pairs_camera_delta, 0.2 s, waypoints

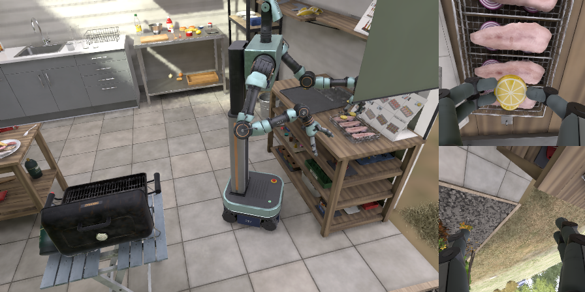R 563 -10 1517, 60 73 33, 66 -68 33, 126, tips 0 -75 146, 12 74 147, -12 74 147. L 892 -209 1877, 5 81 59, -98 17 -14, 38, tips 0 28 129, 12 -27 130, -12 -28 130. Base. Camera 1870, -6 -81 -58

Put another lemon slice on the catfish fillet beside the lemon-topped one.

R: position x=+0 y=+0 z=+0 thumb thumb_x=+0 thumb_y=+0 thumb_z=+0 index index_x=+0 index_y=+0 index_z=+0 middle middle_x=+0 middle_y=+0 middle_z=+0 | L: position x=+0 y=+3 z=+2 grip=-14 thumb thumb_x=+0 thumb_y=-5 thumb_z=-2 index index_x=+0 index_y=+4 index_z=-2 middle middle_x=+0 middle_y=+4 middle_z=-1 | base forward=+0 left=+0 turn_left=+0.0
